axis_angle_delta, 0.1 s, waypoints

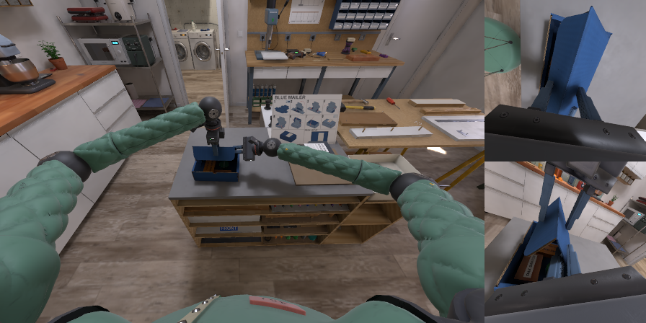R 752 39 899, 21 95 -25, 81 -3 59, 8. L 729 103 926, 2 0 -100, 100 -3 2, 46. Base. Camera 145 -3 1429, 70 -2 -71, -3 -100 0

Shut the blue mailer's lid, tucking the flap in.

right position: -1.0 -0.1 -1.0; rotation: -0.08 -1.00 0.00 7.9; gripper: 0.0
left position: -1.1 0.1 -1.7; rotation: -0.03 -1.00 0.00 10.9; gripper: 4.5
base: 0.0 0.0 0.0
